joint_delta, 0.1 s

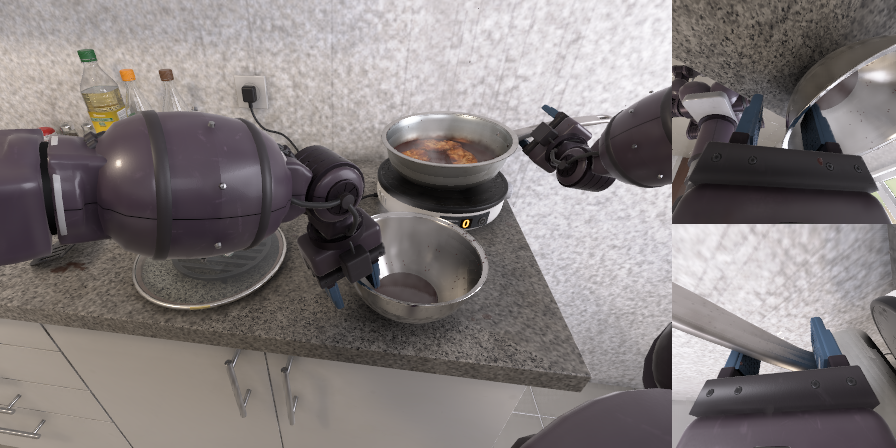R joints 54 110 -92 89 -44 -50 -70, 515 -821 1080, 82 -56 6, 34 40 -85, 61. L joints 110 4 -88 78 -80 62 -95, 464 -286 985, -5 -22 -97, -16 -96 22, 48. Torso joints 216. Camera 191 -54 1342, 65 -49 -58, -60 -80 0

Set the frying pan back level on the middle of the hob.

R501502501504505499533492 L500501499503499499502500
